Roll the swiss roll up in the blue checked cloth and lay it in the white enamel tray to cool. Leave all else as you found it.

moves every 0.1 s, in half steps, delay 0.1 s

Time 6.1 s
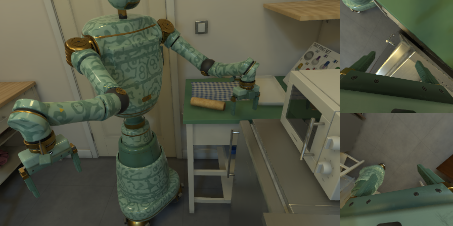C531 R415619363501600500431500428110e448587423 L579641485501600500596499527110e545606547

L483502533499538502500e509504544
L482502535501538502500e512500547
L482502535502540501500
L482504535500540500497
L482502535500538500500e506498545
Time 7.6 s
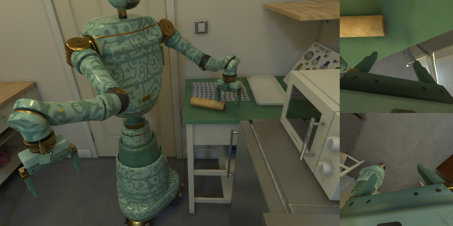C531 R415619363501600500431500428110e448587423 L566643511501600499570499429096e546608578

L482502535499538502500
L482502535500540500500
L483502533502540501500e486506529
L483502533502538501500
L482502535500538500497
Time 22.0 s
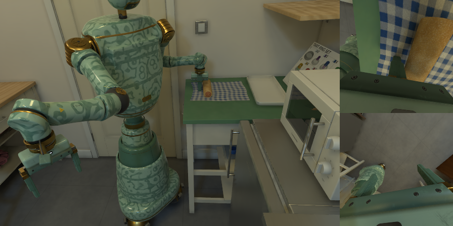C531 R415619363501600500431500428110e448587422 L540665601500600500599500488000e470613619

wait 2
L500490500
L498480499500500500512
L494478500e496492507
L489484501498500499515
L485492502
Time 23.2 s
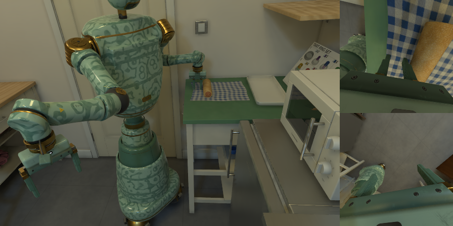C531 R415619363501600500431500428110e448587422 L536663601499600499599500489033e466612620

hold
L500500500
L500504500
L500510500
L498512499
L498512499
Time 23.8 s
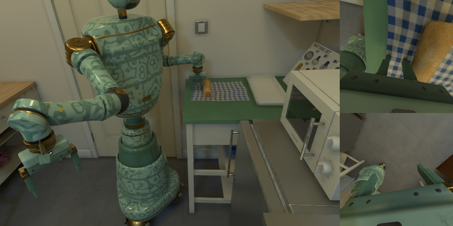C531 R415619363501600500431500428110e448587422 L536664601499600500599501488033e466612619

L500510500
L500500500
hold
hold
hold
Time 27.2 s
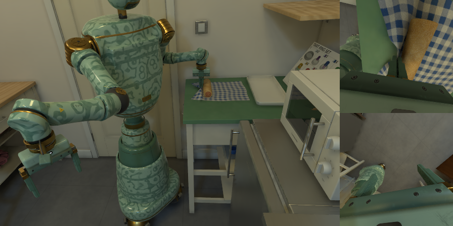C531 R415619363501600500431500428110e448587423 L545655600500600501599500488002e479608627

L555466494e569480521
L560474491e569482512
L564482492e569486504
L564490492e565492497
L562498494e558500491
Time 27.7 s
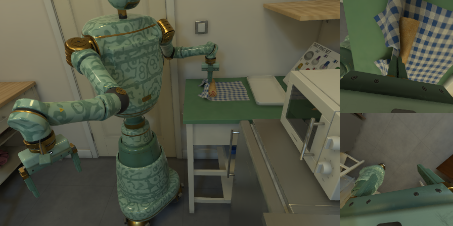C531 R415619363501600500431500428110e448587423 L560648598500600500599500488002e497603629

L564504492
L562514492
L560522493
L555530494
L552532493501500498512
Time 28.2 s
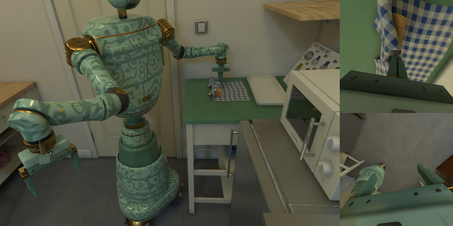C531 R415619363501600500431500428110e448587422 L576651597500600500599500488002e512604624

L541526494
L530522496500500500515
L521512497e515512481
L517506498499500498505e510510486
L509502498
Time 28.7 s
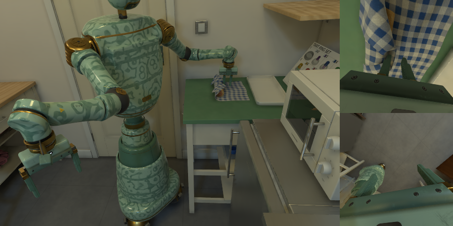C531 R415619363501600500431500428110e448587422 L586656595500600500599500488032e518606620

L502496499
L500472500
L496450501
L468450504
L434466507500500500496e452490533
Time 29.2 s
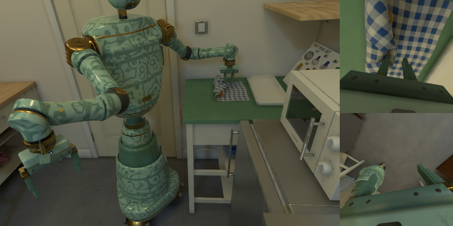C531 R415619363501600500431500428110e448587422 L586650595501600500599499488032e517602623

L408482512e423504531
L394492515499500502496e410506527
L399498514e411504522
L416500511501500502496e424502515
L448502507e454500508
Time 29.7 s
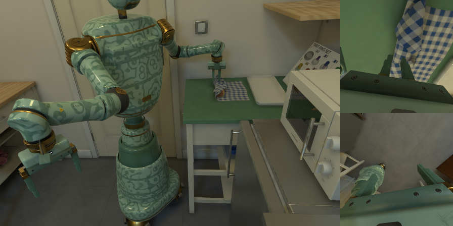C531 R414619363501600500431500428110e448587422 L563646598501600500599499488020e496604630

L481502503499500502496
hold
L500500500499500502496
hold
L498508499500498500500
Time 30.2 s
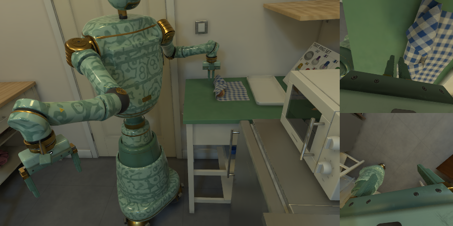C531 R415619363501600500431500428110e448587422 L559646599500600500599500488012e494603630

L501536498
L504562499500496500500
L507568498
L513550497501500498503
L530514496501500498500
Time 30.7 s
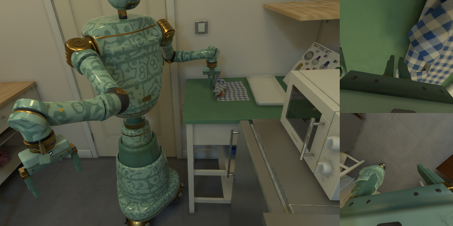C531 R415619363501600500431500428110e448587422 L559657598500600500600500490012e492610625

L547482496500500500494
L551468497500500500500
L547468496
L545474495
L549480495
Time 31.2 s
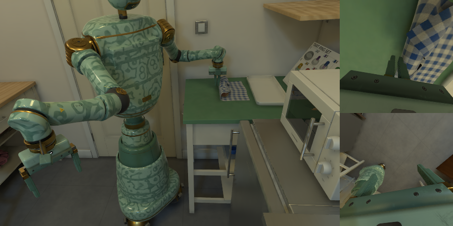C531 R415619363501600500431500428110e448587422 L571654597500600500600500490009e505607625

L553488496
L553496496
L553504496
L555510496
L554514498
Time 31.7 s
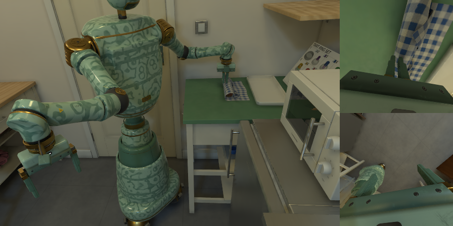C531 R414620362501600500431501428110e448587422 L584650595501600500599499490009e519603622

L554514498
L552510498
L544496497
L525472499
L499458502
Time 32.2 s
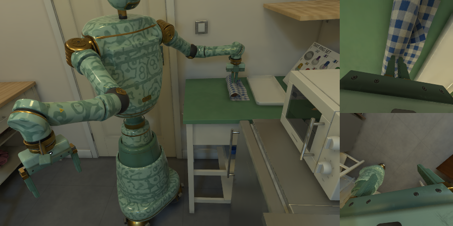C531 R415619363501600500431500428110e448587422 L598650594500600500600500490009e529599618

L459472506
L428494505
L415504508
L425504509
L455502506
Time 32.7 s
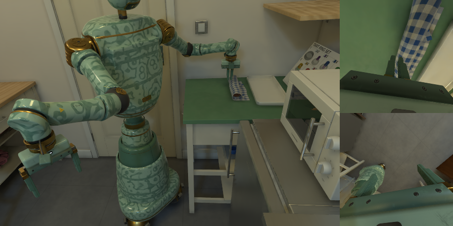C531 R415619363501600500431500428110e448587422 L584645596501600500599499490009e516600626

hold
hold
hold
L500510500
L506540502499502502500
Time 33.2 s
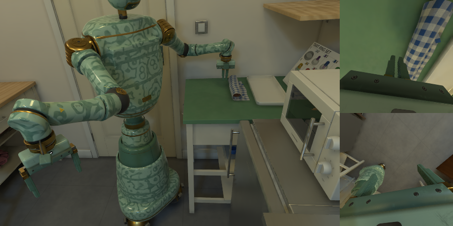C531 R415619363501600500431500428110e448587422 L581646596501600500599500490009e515601626

L512566501
L513570499500502500500
L515554498
L528516497
L543482495
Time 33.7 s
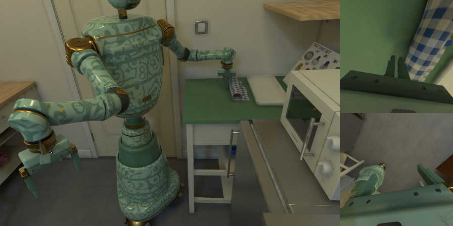C531 R415619363501600500431500428110e448587422 L584660596499600500599501489009e517607620

L547468496
L543470495
L545474495
L547482494
L549492495
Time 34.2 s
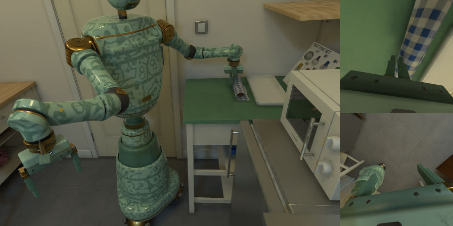C531 R414619363501600500431500428110e448587422 L596652595499600500599501489009e529601617

L549500495
L551506495
L553510496
L553514496
L551516497
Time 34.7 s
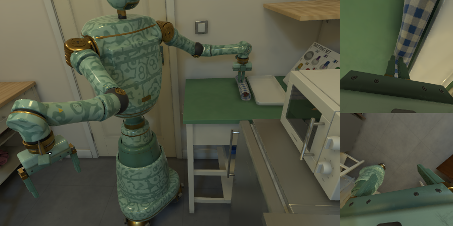C531 R414620363501600500431501428110e448587422 L608650593500600500599500489009e538598611

L549514497
L542504497
L525480499
L504468501502500499540
L485478502501500498540
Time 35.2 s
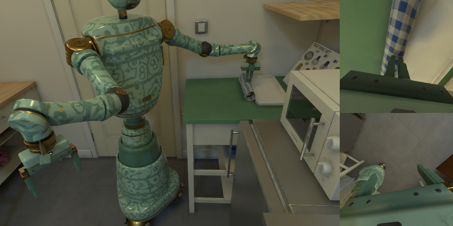C531 R415619363501600500431500428110e448587422 L619647592499600500599501489009e547594602

L479502503500500500540
L485510502500500500537
hold
hold
hold
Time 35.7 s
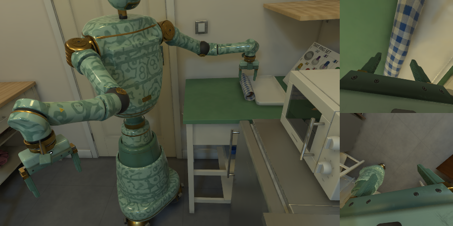C531 R415619363501600500431500428110e448587422 L616647592500600500599500489079e544595605

L500500500
hold
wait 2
L496500501498502491500
L493502502497502481500
L489502503495502472500
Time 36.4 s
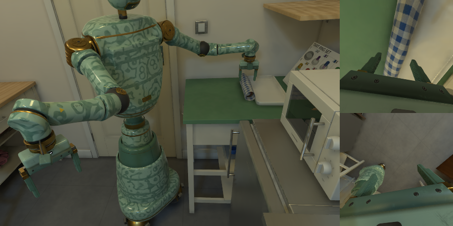C531 R415619363501600500431500428110e448587422 L616647592504600500599496488079e541596608

L487502503494502467500
L491510502496502470500
L498522501496502476500
L506538500497502487500
L513548499
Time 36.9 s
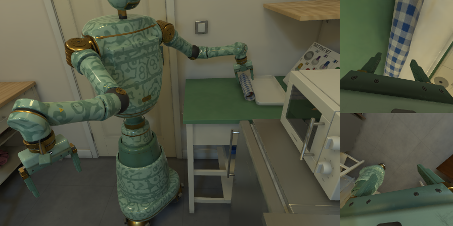C531 R415619363501600500431500428110e448587422 L614651593528596496595471487079e529604614

L515546498
L511538497
L504522499
hold
hold
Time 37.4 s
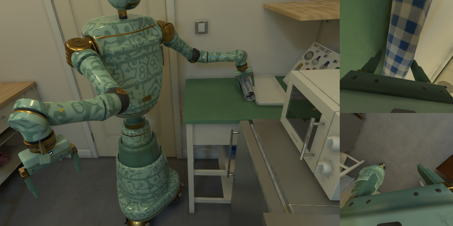C531 R415619363501600500431500428110e448587422 L617660592529596495595471487079e530606611

L500498500500500500488
hold
hold
hold
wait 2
L498500499500500500497
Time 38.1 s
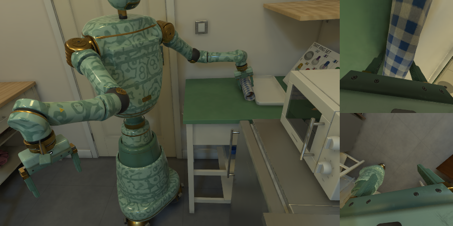C531 R415619363501600500431500428110e448587422 L617660592529596495595471487067e530606611

hold
L500500500500500500497
hold
L499498502500500500497
hold
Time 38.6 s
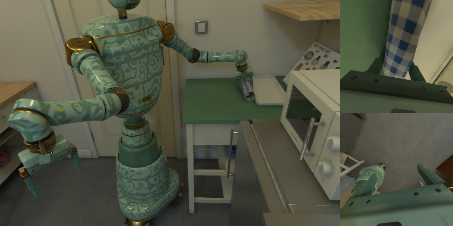C531 R415619363501600500431500428110e448587422 L617660592529596495595471487059e530606611

L498498499500500500497
L500500500
hold
hold
L499484502
L500468500
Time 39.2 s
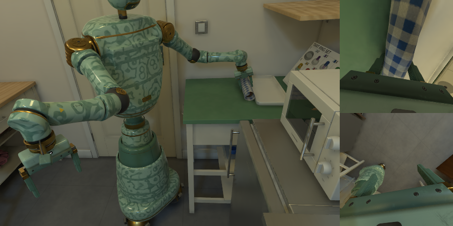C531 R415619363501600500431500428110e448587422 L617659592529596495595471487058e530606611

L502450499
L507442496
L525448490e527480491
L546464483
L564484476
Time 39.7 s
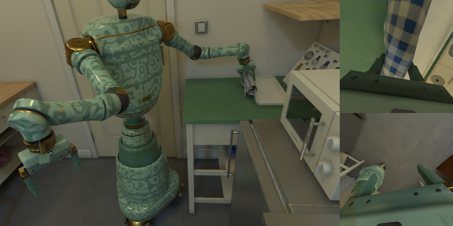C531 R414619363501600500431500428110e448587422 L622648590529596495595471487058e536601610

L576494473
L583498470
L580498472
L567498475
L547498480
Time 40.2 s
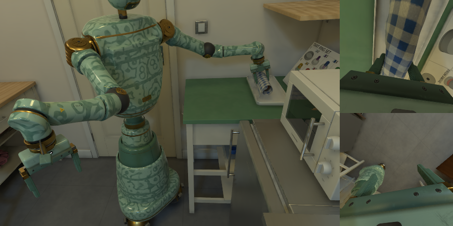C531 R415619363501600500431500428110e448587423 L642648584528596495595472487058e554592589

L526498488
hold
hold
hold
L499498502501500498500
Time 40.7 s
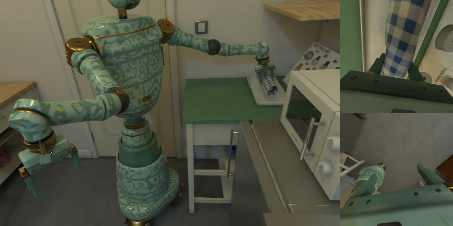C531 R415619363501600500431500428110e448587422 L645648582528596495595471487058e557588584

hold
hold
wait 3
L498508499
L498520499
L496530501
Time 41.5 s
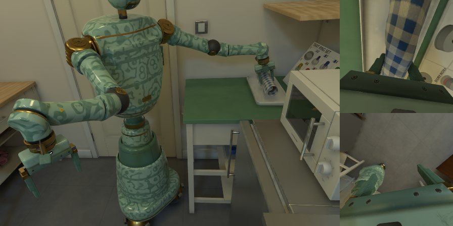C531 R415619363501600500431500428110e448587422 L645649582529596495595471487058e557589584

L493534502
L485532502
L481526501
L481518503
L482512504
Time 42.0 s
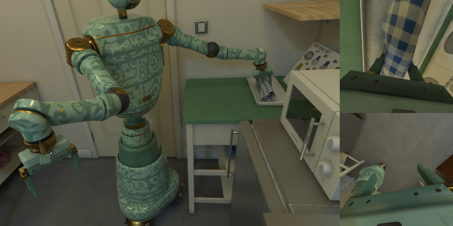C531 R415619363501600500431500428110e448587422 L642657582529596496595471486058e554594586

L489506501
hold
hold
hold
L499500502
L499502502
